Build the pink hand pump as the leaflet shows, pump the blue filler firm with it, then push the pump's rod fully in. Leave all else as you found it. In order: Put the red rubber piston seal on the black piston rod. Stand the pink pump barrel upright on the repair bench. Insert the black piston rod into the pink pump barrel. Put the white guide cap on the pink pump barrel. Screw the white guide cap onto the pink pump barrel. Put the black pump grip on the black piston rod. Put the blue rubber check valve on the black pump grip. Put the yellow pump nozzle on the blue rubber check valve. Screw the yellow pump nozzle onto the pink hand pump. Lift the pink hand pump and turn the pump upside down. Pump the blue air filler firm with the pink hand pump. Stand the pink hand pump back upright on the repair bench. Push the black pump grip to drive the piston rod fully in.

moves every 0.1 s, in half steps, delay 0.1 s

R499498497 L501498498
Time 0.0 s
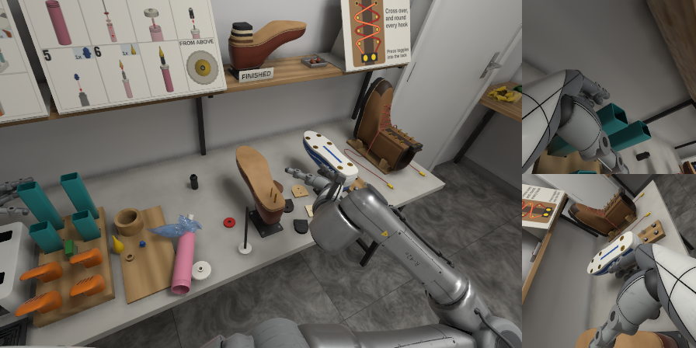C542 R538613382448512585582537545104t509490633i525612635m507613635r489613631e610631288 L359633364587512547549484414104t509510633i525388635m506387635r489387631e323656238

R499494497 L501494498
R501482498e499482502 L499480497e501484503
R501464498e500464500 L499464497e502468501
R502450496e499452502 L499450497e501454503
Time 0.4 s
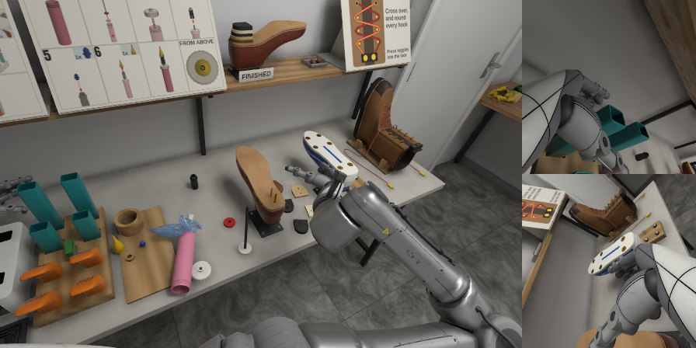C542 R538611382448512585582537545104t509490633i525612635m507613635r489613631e610630288 L359630364587512547549484414104t509510633i525388635m506387635r489387631e323655238

R500442496e499448506 L502444496e498448504
R499444497e499448506 L501444498e498450504
R501448498e500450504 L501448498e499452502
R501456498e499456502 L499456497e502458501
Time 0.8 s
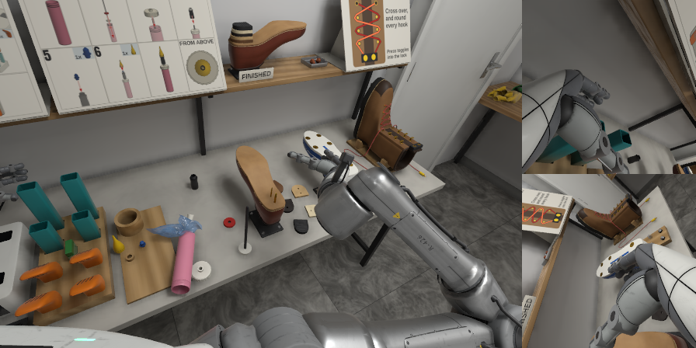C542 R538599382448512585582537545104t509490633i525612635m507613635r489613631e610619289 L359619364587512547549484414104t509510633i525388635m506387635r489387631e322645238

R499454497e499454502 L499454497e500456500
R499454497e499452502 L499456497e502456501
R501464498e500458496 L501464498e504464500
R501482498e500476496 Le503480499
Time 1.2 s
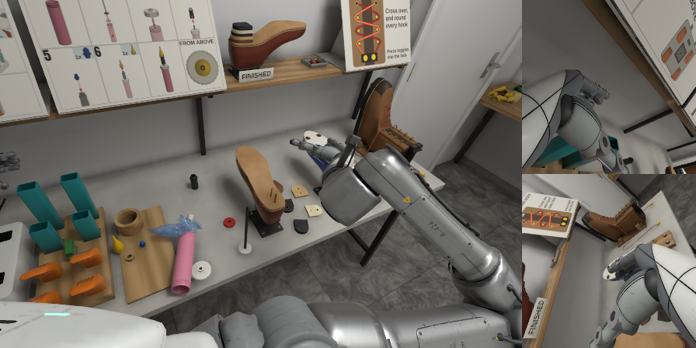C542 R538590382448512585582537545104t509490633i525612635m507613635r489613631e610608288 L359609364587512547549484414104t509510633i525388635m506387635r489387631e323633238

L501494498
hold
R499496497 L499496497
hold
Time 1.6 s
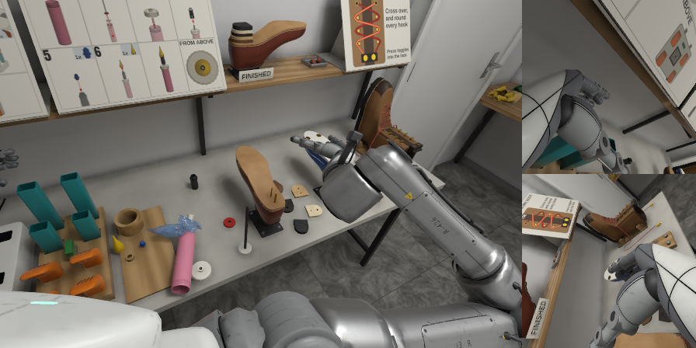C542 R538589382448512585582537545104t509490633i525612635m507613635r489613631e610607288 L359609364587512547549484414104t509510633i525388635m506387635r489387631e323632238

hold
B497496500
B492488499
B485479498
B478469497
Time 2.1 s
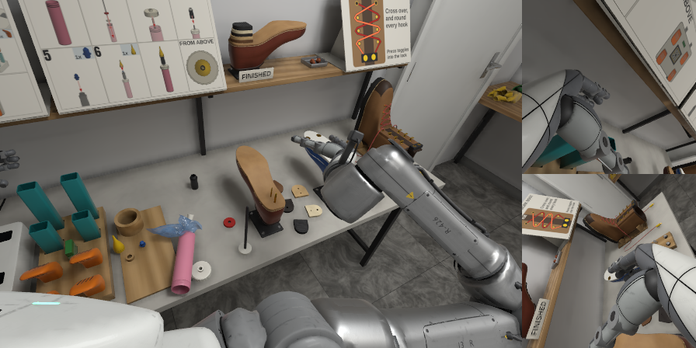C542 R539589382448512585582536544104t509490633i525612635m507613635r489613631e612607288 L361609364587512547549484414104t509510633i525388635m506387635r489387631e325632238

B472461497
B468454496
B464449495
B462446495
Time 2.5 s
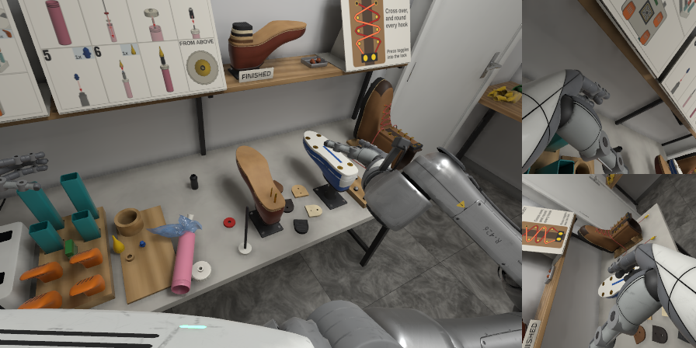C542 R560589379449512585582537544104t509490633i525612635m507613635r489613631e631607284 L382609362588512547548484414104t509510633i525388635m506387635r489387631e344632237

B461444495
B461444495
B463447495
B466452496
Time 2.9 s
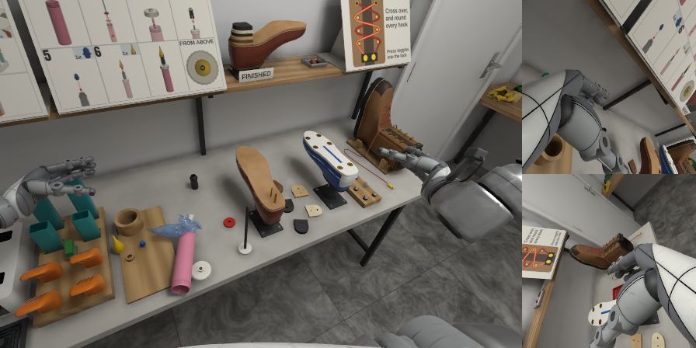C542 R594589374451512586583537542104t509490633i525612635m507613635r489613631e667607278 L415609361588512545547484413104t509510633i525388635m506387635r489387631e378632236

B471459496
B476466497
B482474498
B489484499
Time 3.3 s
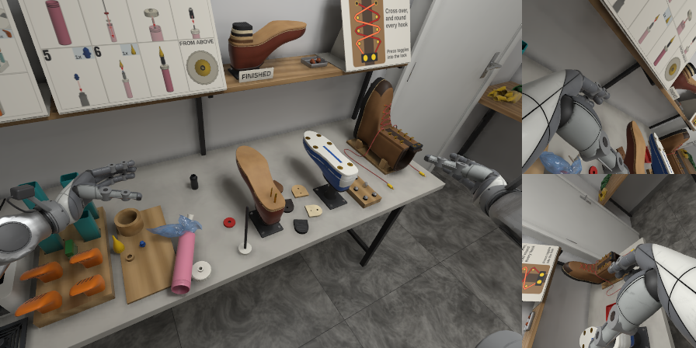C542 R614589371451512587583537542104t509490633i525612635m507613635r489613631e682607275 L435609359589512544546484413104t509510633i525388635m506387635r489387631e393633235

hold
hold
hold
hold
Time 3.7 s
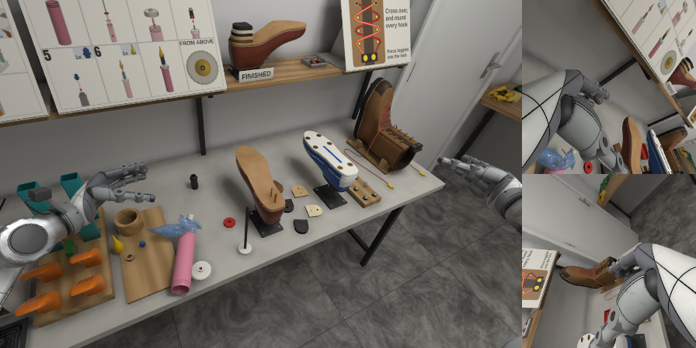C542 R619589370451512587583537541104t509490633i525612635m507613635r489613631e687607274 L440609359589512544546484413104t509510633i525388635m506387635r489387631e398633234

hold
hold
hold
hold
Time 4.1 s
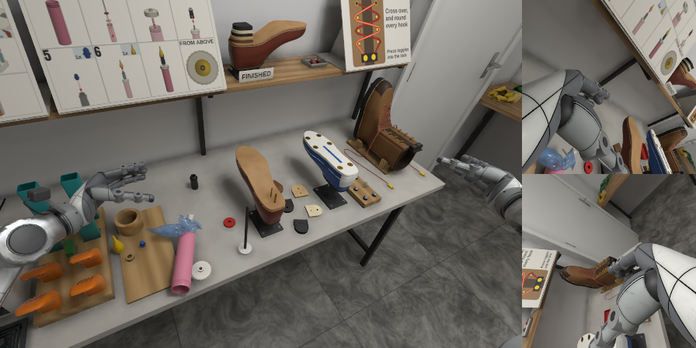C542 R619589370452512587583537541104t509490633i525612635m507613635r489613631e687607274 L440609359589512544546484413104t509510633i525388635m506387635r489387631e398632234

L499498497
L504492497500500496500
L509482500499500484500
L515470500496500470500e503502508
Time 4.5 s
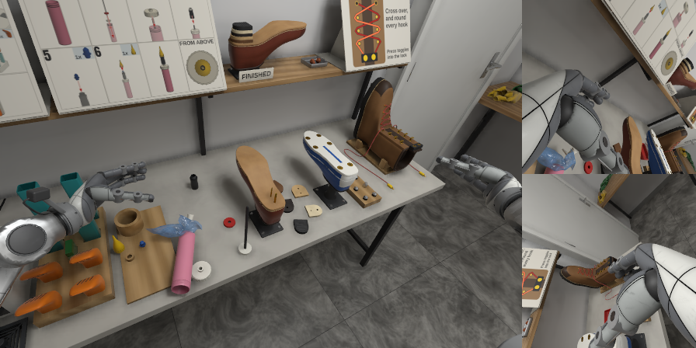C542 R618589370452512587583537541104t509490633i525612635m507613635r489613631e687607274 L440608359589511544546483413104t509510633i525388635m506387635r489387631e398632234

L519458502494502455500e503500512
L520446505489504442500e504500515
L519438507485504429500e507504519
L516432508480506416500e508504521
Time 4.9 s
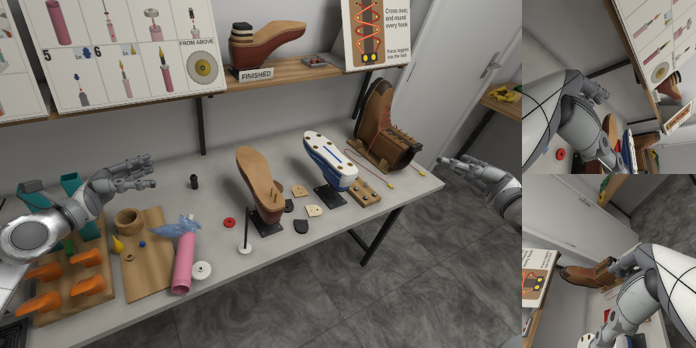C542 R618589370452512587583537541104t509490633i525612635m507613635r489613631e687607274 L443599360589486543537466413104t509510633i525388635m506387635r489387631e399632237

L512430512473510401500e509506524
L505434518467512392500e511506529
L497444525459516384500e512506530
L494458532452520376500e514504531
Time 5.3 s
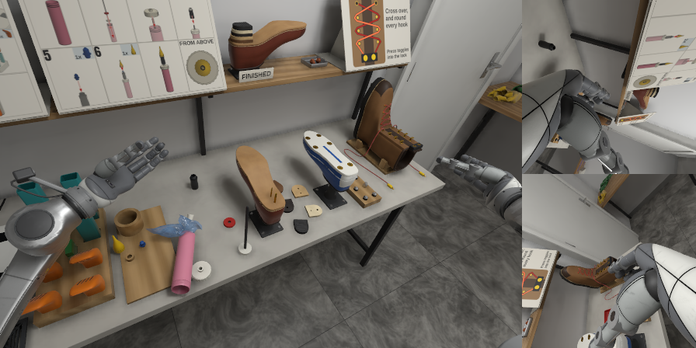C542 R618589370452512587583537541104t509490633i525612635m507613635r489613631e687607274 L445583363566440545497437422104t509510633i525388635m506387635r489387631e400633241

L493474539444524370500e515504534
L496498547436528367500e515504534
L506522554429532363500e516504536
L520544556425532363500e516500536
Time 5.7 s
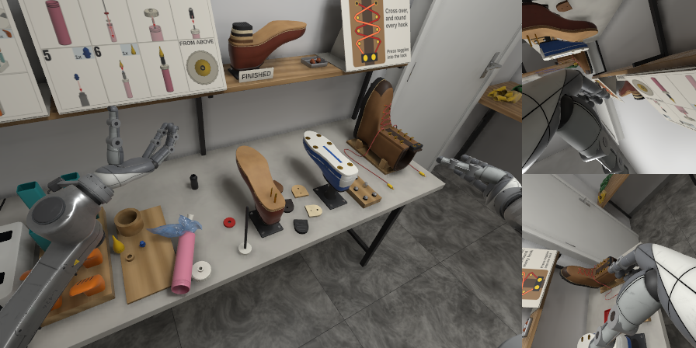C542 R618589370452512587583537541104t509490633i525612635m507613635r489613631e687607274 L441578374503431572420455460104t509510633i525388635m506387635r489387631e404633250

L537564553418534364500
L548578540413532369500
L536586521412520375500
L524588500413508384500e501502503
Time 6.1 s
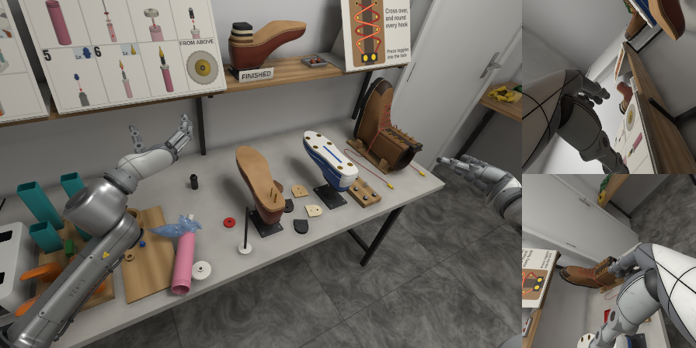C542 R619589370452512587583537541104t509490633i525612635m507613635r489613631e687607274 L448595386484495599406531486104t509510633i525388635m506387635r489387631e407634256

L524588482412502391500
L531584472415500399500
L541580464419498409500e496498494
L546574458421496419500e496496494
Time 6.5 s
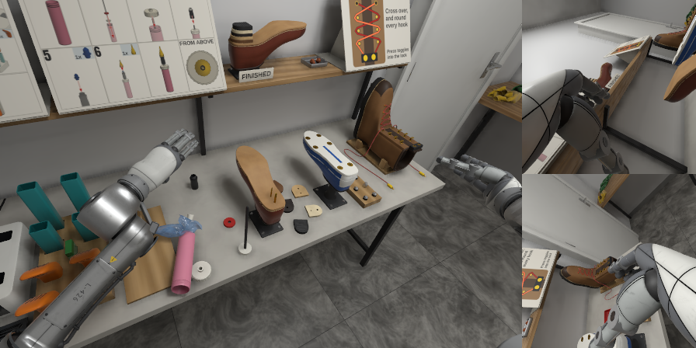C542 R618589370452512587583537541104t509490633i525612635m507613635r489613631e687607274 L454614383504553585443571458104t509510633i525388635m506387635r489387631e406634255

L546566453427494429500e496496494
L545556450434492438500e495496496
L542548453440492450500e495496497
L536538457448494460500e496496498
